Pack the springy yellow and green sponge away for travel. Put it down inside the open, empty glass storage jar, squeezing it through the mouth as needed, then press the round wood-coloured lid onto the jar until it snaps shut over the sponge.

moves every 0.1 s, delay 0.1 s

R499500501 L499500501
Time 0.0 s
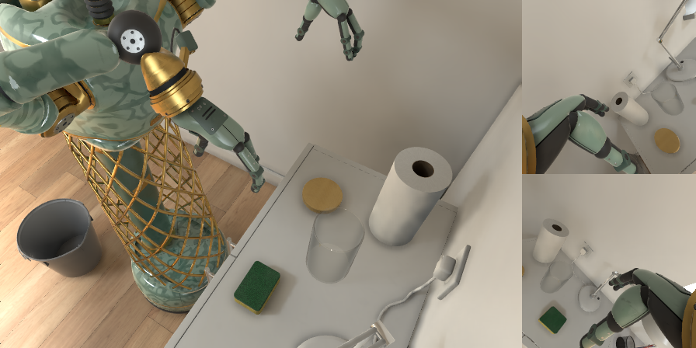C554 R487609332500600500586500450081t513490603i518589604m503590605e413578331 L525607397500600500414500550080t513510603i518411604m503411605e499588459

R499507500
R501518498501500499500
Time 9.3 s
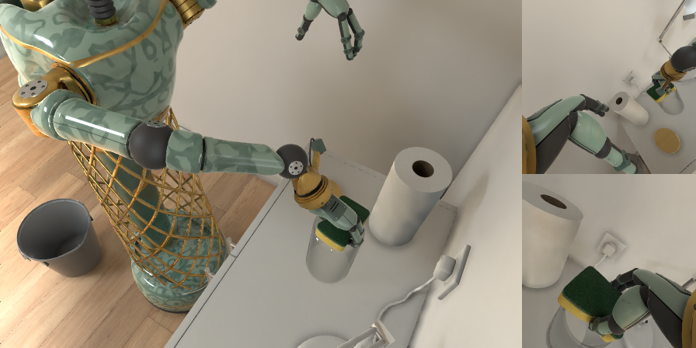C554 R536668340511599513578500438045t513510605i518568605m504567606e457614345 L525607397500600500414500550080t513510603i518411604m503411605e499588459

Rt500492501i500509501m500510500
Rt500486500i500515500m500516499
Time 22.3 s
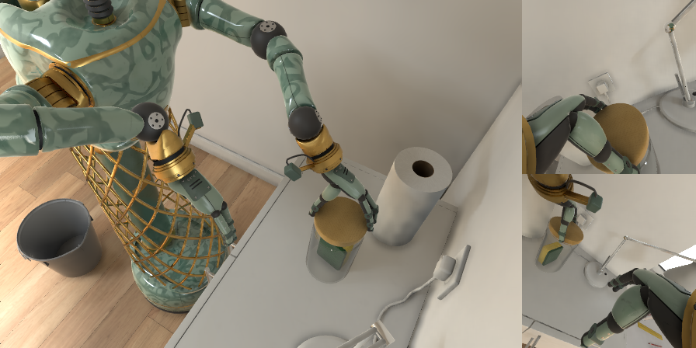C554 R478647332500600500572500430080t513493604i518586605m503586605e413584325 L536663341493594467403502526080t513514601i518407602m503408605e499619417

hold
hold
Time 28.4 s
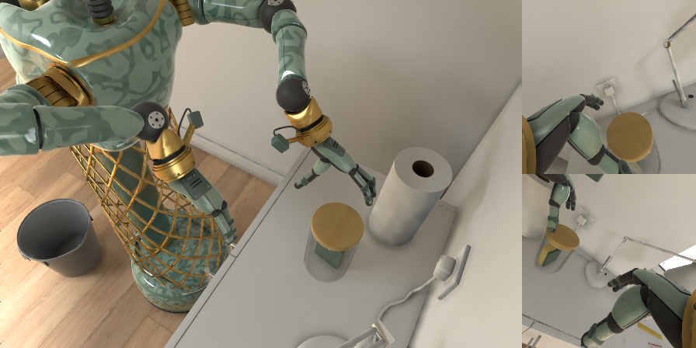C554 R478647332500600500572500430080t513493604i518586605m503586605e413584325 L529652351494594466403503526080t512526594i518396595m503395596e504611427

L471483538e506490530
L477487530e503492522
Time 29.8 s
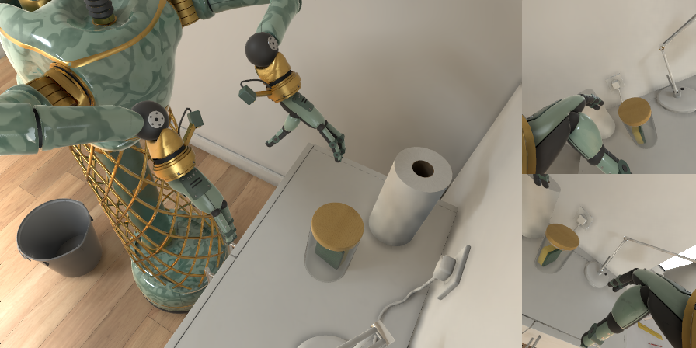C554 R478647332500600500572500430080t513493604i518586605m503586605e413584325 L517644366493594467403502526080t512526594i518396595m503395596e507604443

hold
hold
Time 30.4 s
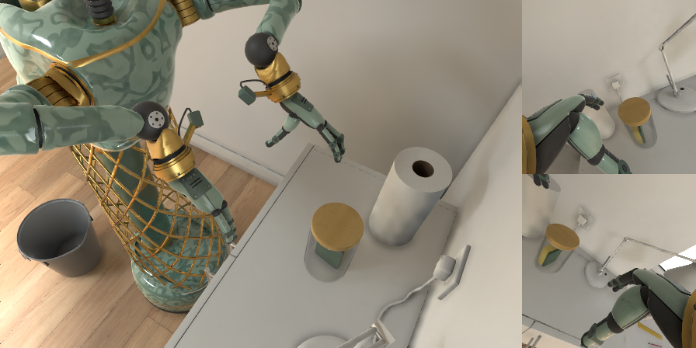C554 R478647332500600500572500430080t513493604i518586605m503586605e413584325 L517644366493594467403502526080t512526594i518396595m503395596e507604443

done
